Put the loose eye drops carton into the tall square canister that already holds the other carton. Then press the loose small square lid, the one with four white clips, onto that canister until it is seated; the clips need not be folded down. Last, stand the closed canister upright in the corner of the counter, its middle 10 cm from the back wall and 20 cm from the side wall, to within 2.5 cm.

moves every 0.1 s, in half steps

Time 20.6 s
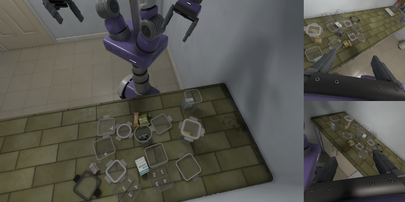C561 R410591408557554438455458422094e407547512 L520595387450564441416483552094e487545462

hold
R500506500 L500506500
R500520500e500518500 L500520500e500518500
R500536500e500536500 L500536500e500536500
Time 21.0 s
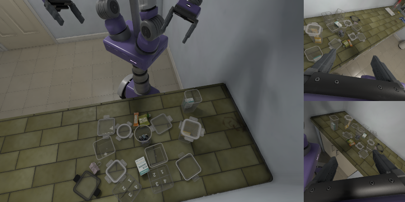C561 R410595408557554438455457422094e407548511 L520598387450564441416483552094e487546461

R500548500e500546500 L500548500e500546500
R500550500e500544500 L500550500e502544500
R500548500e500542500 L500548500e502542500
R500538500e500542500 L500538500e500542500
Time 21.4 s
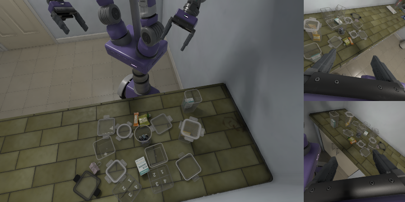C561 R410605408557554438455458422094e407558511 L520609387450564441416483552094e488555462

R500520500e502536502 L500522500e496536499
L500506500
hold
hold
